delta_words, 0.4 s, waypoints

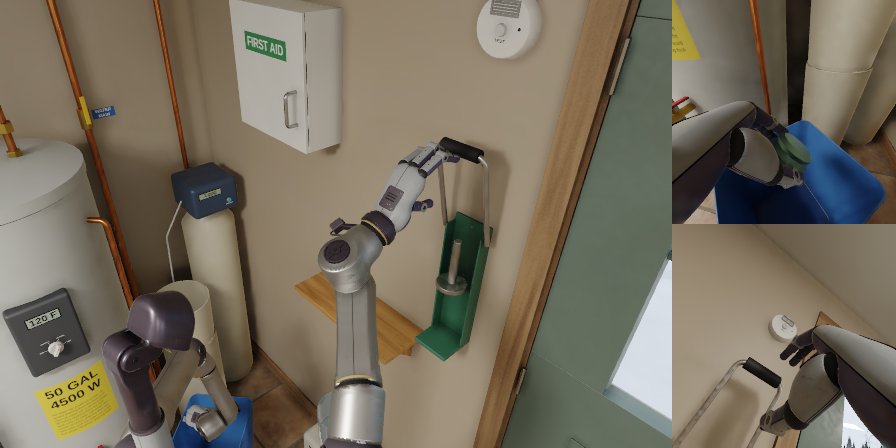R 183 405 798, 74 20 64, 15 -98 13, 84, tips 17 1 137, 27 101 138, 5 102 138, -16 102 134. L -462 1523 1095, 18 85 50, 94 1 -35, 60, tips 20 -23 141, 27 -103 141, 5 -96 142, -18 -116 134. Camera 1988, 0 53 85, 100 0 0

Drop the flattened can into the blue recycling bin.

R open 1t500500500i500500500m500500500r500501500 L left 9 down 11 away 3 ccw 1 close 15t500488499i499507501m500505500r500500500
